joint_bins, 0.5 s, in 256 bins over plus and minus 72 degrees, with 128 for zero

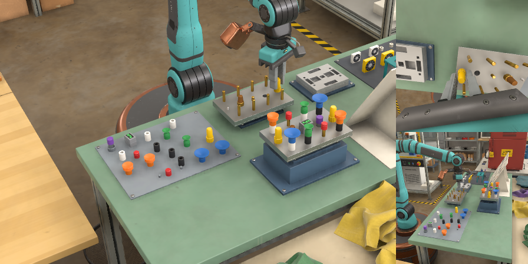R joints -23 -5 109 0 76 160, 558 214 67, 0 0 -100, 68 -73 0, 23. Camera 2078 -113 1068, -80 5 -60, 11 99 -6

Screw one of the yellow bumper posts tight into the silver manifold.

128 128 128 128 128 22 52
